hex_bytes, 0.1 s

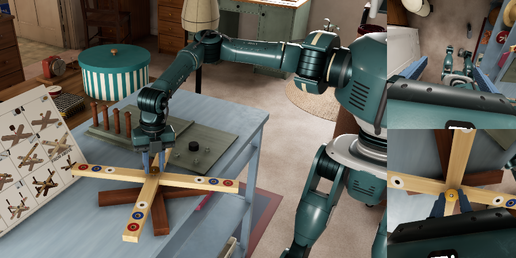R -96 652 907, 0 100 -1, 96 1 28, 30. L 520 340 664, 0 100 0, -82 0 57, 110. Base. Camera 1604, 1 50 87, 100 -2 0

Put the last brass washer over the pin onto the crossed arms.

80080183F800800800FE0800800800800800800000800800800
